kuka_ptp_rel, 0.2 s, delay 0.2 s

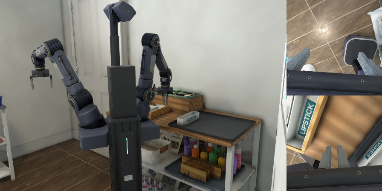R joints 70 -14 14 134 -10 44 -23, 178 -400 122, 1 1 -100, -44 -90 -1, 13. L joints 19 9 -3 82 -18 82 -20, 400 437 275, 0 0 -100, 0 -100 0, 110. Torso joints 484. Base. Camera -1397 293 552, 93 -31 -21, -32 -95 -2

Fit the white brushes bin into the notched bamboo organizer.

R: PTP_REL {A1 3.72, A2 2.19, A3 -10.28, A4 -2.92, A5 3.59, A6 -0.26, A7 -5.43}
